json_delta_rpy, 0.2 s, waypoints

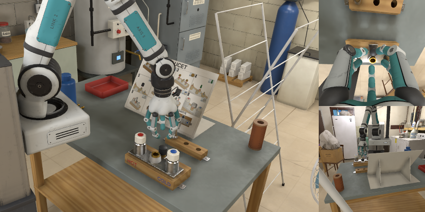R 424 -157 999, 7 -3 -100, -61 -79 -2, 46, tips 0 -30 147, 29 -10 147, 21 26 147, -18 23 147, -32 -13 147. Base. Camera -242 -914 1609, 58 68 -45, 78 -62 6

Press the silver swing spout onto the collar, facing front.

{"arm": {"position": {"x": 45.2, "y": 23.1, "z": 9.4}, "rotation": {"roll": -0.3, "pitch": -1.5, "yaw": 4.5}, "grip": 0.27, "thumb": {"thumb_x": 0.0, "thumb_y": 0.1, "thumb_z": 0.0}, "index": {"index_x": -0.2, "index_y": 0.1, "index_z": -0.7}, "middle": {"middle_x": -3.1, "middle_y": -1.8, "middle_z": -0.8}, "ring": {"ring_x": 0.0, "ring_y": -0.1, "ring_z": 0.0}, "little": {"little_x": 3.5, "little_y": 3.7, "little_z": -0.8}}, "base": {"forward": 0.0, "left": -0.1, "turn_left": 0.0}}
